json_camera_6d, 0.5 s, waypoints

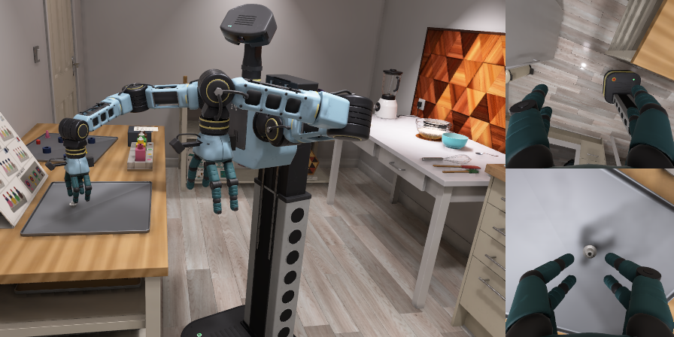R -570 86 1425, -7 94 34, -59 -31 74, 42, tips 18 -29 131, 19 29 131, -19 29 131, -19 -29 131. L -87 52 910, -7 94 34, -52 -32 79, 112, tips 19 66 131, 19 -66 131, -19 -66 131, -19 66 131. Base. Camera 1482, 7 -94 -33
{"right": {"position": [-0.570, 0.086, 1.425], "rotation": [-0.802, 0.149, -0.578, -0.593, -0.309, 0.743], "gripper": 0.042, "thumb": [0.018, -0.029, 0.131], "index": [0.019, 0.029, 0.131], "middle": [-0.019, 0.029, 0.131], "ring": [-0.019, -0.029, 0.131]}, "left": {"position": [-0.087, 0.052, 0.910], "rotation": [-0.853, 0.117, -0.509, -0.518, -0.322, 0.793], "gripper": 0.112, "thumb": [0.019, 0.066, 0.131], "index": [0.019, -0.066, 0.131], "middle": [-0.019, -0.066, 0.131], "ring": [-0.019, 0.066, 0.131]}, "base": [0.000, 0.000, 0.000]}

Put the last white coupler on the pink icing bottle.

{"right": {"position": [-0.572, 0.110, 1.433], "rotation": [-0.802, 0.148, -0.578, -0.593, -0.309, 0.744], "gripper": 0.042, "thumb": [0.018, -0.030, 0.131], "index": [0.019, 0.029, 0.131], "middle": [-0.019, 0.028, 0.131], "ring": [-0.019, -0.029, 0.130]}, "left": {"position": [-0.087, 0.052, 0.911], "rotation": [-0.853, 0.117, -0.509, -0.518, -0.321, 0.793], "gripper": 0.112, "thumb": [0.019, 0.066, 0.131], "index": [0.019, -0.066, 0.131], "middle": [-0.019, -0.066, 0.131], "ring": [-0.019, 0.066, 0.131]}, "base": [0.000, 0.001, 0.000]}
